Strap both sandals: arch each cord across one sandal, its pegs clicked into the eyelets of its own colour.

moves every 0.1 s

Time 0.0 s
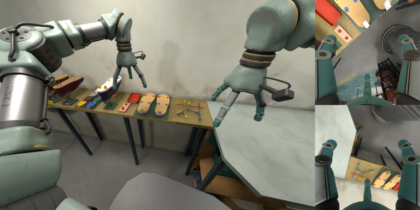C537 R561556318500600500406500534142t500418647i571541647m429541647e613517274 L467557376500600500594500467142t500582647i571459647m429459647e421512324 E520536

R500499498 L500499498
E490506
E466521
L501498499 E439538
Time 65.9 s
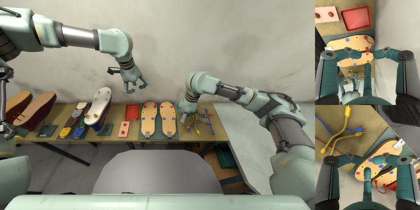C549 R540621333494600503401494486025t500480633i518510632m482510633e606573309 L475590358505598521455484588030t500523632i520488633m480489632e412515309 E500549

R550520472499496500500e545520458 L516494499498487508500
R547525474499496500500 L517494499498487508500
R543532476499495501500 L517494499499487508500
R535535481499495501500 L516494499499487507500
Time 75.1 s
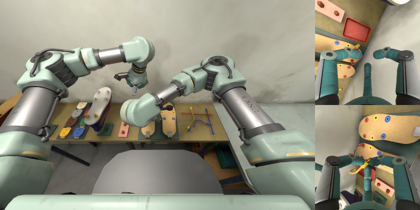C549 R497606334516575564465565432011t500484632i511506632m489507632e549547326 L471594361471593522420464548030t500523632i520488633m480489632e424543322 E500549

L495522496504494488500
L492530495505493484500
R499498498 L492530496505493483500
L494529496505492483500
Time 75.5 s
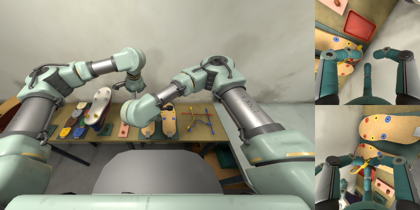C549 R498606334516575564465565433011t500484632i511506632m489507632e549547326 L470603360486596525411476540030t500523632i520488633m480489632e414556318 E500549

L497529496505492483500
L503529495505492483500
L508528495505493484500e486546483
L514523496504494487500
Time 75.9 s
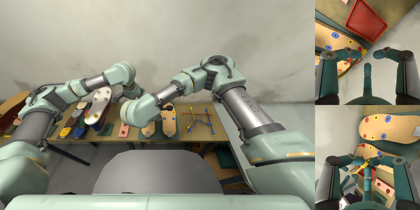C549 R498606334516575564465565433011t500484632i511506632m489507632e549547326 L470615359504595531405494529030t500523632i520488633m480489632e406571312 E500549

L516517498503496490500
L513508499
hold
L503499499
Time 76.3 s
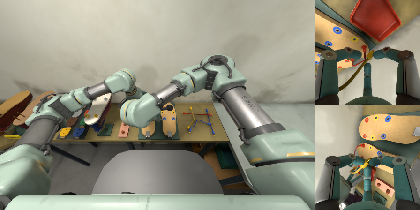C549 R498606334516575564465565433011t500484632i511506632m489507632e549547326 L475619359511594533403502526030t500523632i520488633m480489632e406578310 E500549

hold
hold
L499502501499499500500t500496500i496502500m504502500
L498506503498498501500t500495500
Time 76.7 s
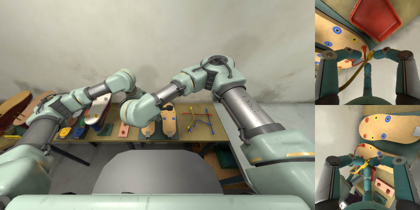C549 R498606334516575564465565433011t500484632i511506632m489507632e549547326 L474620360511594533403502525027t500521632i519489633m481490633e406578311 E500549

L499505503501495506500i496503500m504502500
L500502501504494511500t500496500i496503500m504502500
L501498499505495510500t500497500i496503500m504502500
Lt500497500i496502500m504502500
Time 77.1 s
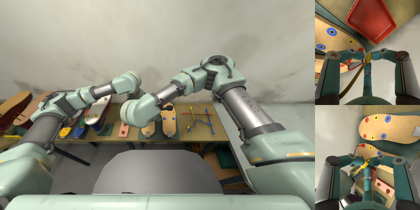C549 R497606334516575564465565433011t500484632i511506632m489507632e549547326 L474621360499593536402491519016t500516632i514492633m486492633e410577313 E500549

Lt500496500i495502500m504502500
Lt500496500i495502500m504502500
L501499499t500496500i495502500m504502500
Lt500498498i496503497m505503497
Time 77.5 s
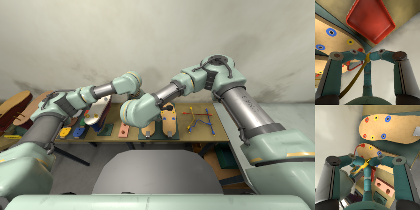C549 R498606334517575564465565433011t500484632i511506632m489507632e549547326 L474621361498593537402491519010t500513633i511493634m488493634e410576313 E500549

Lt500492493i488507489m513507489
Lt500486488i481511480m520511481
Lt500485488i480511481m520511481
hold
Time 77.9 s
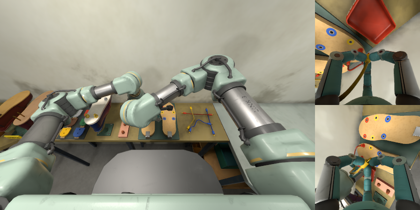C549 R497606334516575564465565433011t500484632i511506632m489507632e549547326 L474621361498593537402491519008t500513632i510495631m490494632e410576313 E500549

Li481510484
L500498498500501499500
R503498501498500502500 L498496494497506496500
R506497503496499505500 L496494489494512493500
R509496506493499509500 L496490485490515491500
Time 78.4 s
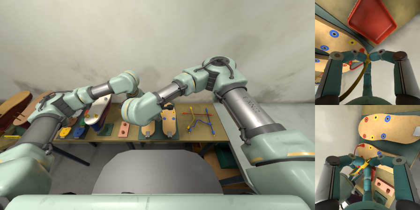C549 R498606335515577562463563431011t500484632i511506632m489507632e552549326 L473621359505594533403496525008t500513632i510495631m490494632e407577311 E500549

R511496508491498512500 L499488484488514492500
R514497510489498515500 L504487487488511494500
R515500511488498517500 L509492490488507497500
R515508511487498517500e546562483 L515505495487504500500
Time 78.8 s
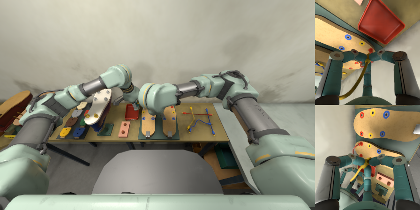C549 R502606338499586551456546423011t500484632i511506632m490507632e570562325 L474617354517597518408509539008t500513632i510495631m490494632e404575310 E500549

R513517510487498516500e539566478 L518518499486502503500
R510526507490498513500 L516529501485501505500
R506529504494499509500 L512532502486501505500
R502520500 L507522501490500504500
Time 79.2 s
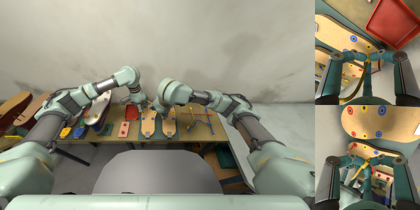C549 R505615341483591538452526417011t500484632i511506632m490507632e580584317 L479627354512599499409512539008t500513632i510495631m490494632e414576315 E500549

R500509499500500502500 L503509499
Lt500485488i482509485m519512482
hold
R499498498500500500500 L500499499501500500500
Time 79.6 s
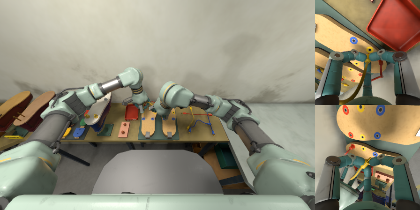C549 R505617341481590538451525416011t500484632i511506632m490507632e582587316 L480630354510599495408512538008t500513632i509495631m490494632e417577316 E500549

L500499500
hold
hold
hold
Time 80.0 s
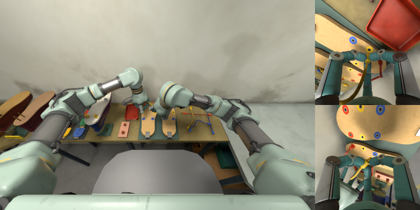C549 R505617341481591538451525416011t500484632i511506632m490507632e581587316 L480630354510599495408511539008t500513632i509495631m490494632e417577316 E500549

L500503498
L500508498501500501500
L500511498
L500510499500500501500
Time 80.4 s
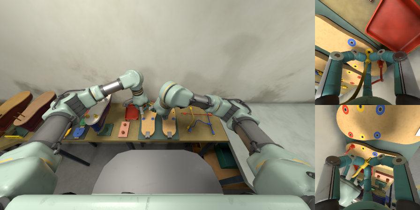C549 R505617341481590538451525416011t500484632i511506632m490507632e581587316 L480633354509599496408510539008t500513632i509495631m490494632e417579315 E500549

L500508499e505510499
L500507499
Lt500485487i482509486m519513481
hold
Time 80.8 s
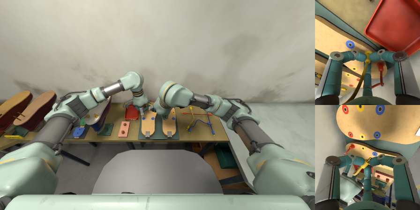C549 R505617341481590538451525416011t500484632i511506632m490507632e581587316 L480634354509599496408510539008t500513632i509495631m489494632e417581315 E500549

hold
L500505499
L500509499
L500511499
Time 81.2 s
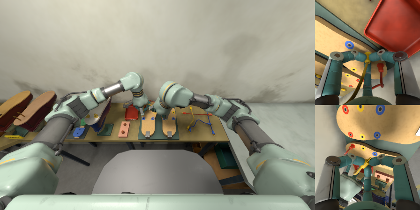C549 R505617341481590538451525416011t500484632i511506632m489507632e581587316 L480636354509599496408510539008t500512631i509495631m489494631e418582315 E500549

L500512498
L501510498
Lt500486490i481511483m520511482
L500504499
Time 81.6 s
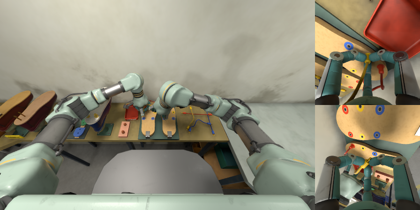C549 R505617342481590538451525416011t500484632i511506632m489507632e581587317 L480636355509599496408510539008t500513631i510495630m489494631e418582315 E500549

L500500499
R501499500 L500499499
hold
hold
hold
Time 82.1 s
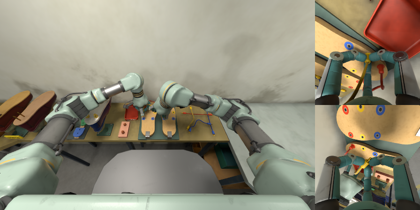C549 R505617341481591538451525416011t500484632i511506632m489507632e581587316 L480636354509599496408510539008t500513631i509495631m489494631e418582315 E500549

L500498499
L501497499
hold
L501498499
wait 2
Lt500492495i489506492m511506492
Lt500499500i499500500m501500500
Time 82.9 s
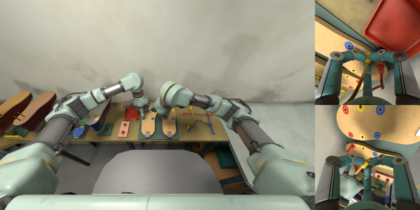C549 R505617341481591538451525416011t500484632i511506632m489507632e582587316 L480636354509599496408510539008t500513631i509495631m489494631e418582315 E500549

Lt500502500i501499500m499499500
L500499499t500503500i502498500m498498500
Lt500504500i503498500m497498500
Lt500508500i508495500m493496500
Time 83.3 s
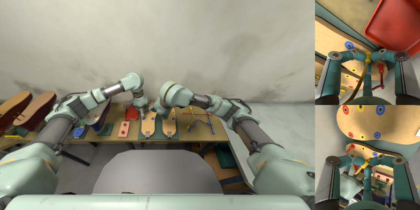C549 R505617341481591538451525416011t500484632i511506632m489507632e581587316 L480636354509599495408510539013t500516632i512494631m487493632e418582315 E500549

Li509495501m493496500
Li506496501m495497500
Li503498501m497498501
hold
Lt500500501
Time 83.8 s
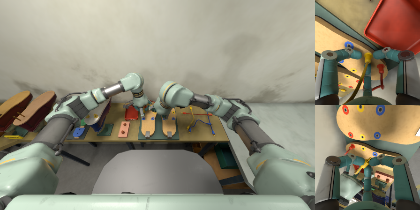C549 R505617341481591538451525416011t500484632i511506632m489507632e581587316 L480636354509599495408510539029t500523632i519489632m481489632e418582315 E500549

hold
R496502501500498504500 L500496499
R490507504500495510500 L500490499
R485512507500493516500 L501482500
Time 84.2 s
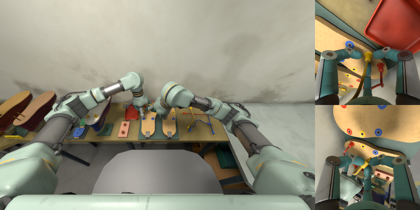C549 R502619342473589537453521414011t500484632i511506632m489507632e582591314 L480634354509599496408510538029t500523633i519489632m480489633e418581315 E500549

R484514509501492518500 L502474501
R483515510502492519500 L503467502
R483516510502492519500e499543468 L503463502
R482516510502492520500e497539468 L499463503500501496500
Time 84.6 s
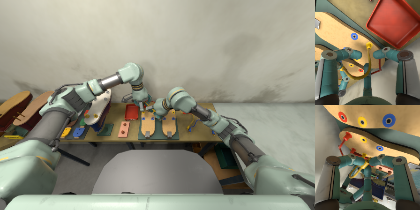C549 R495625346449579533458511410011t500484632i511506632m490506632e583607303 L480623355509599496408510539029t500523633i519489632m480489633e417573317 E500549

R482516510502491519500t500506496i498496498e495533471 L491466504500501489500
R485512508502493516500t500505497i499497499m499497500 L488474504500500487500
Ri499497498 L491486501
R496501501
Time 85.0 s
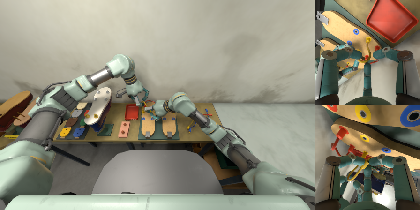C549 R490629349434569530463506407011t500484632i511506632m489507632e582616295 L478615356522598496410522539029t500523633i519489632m480489633e412571315 E500549

hold
R506498498500497500500
R515495495501491501500
R524492494502486502500
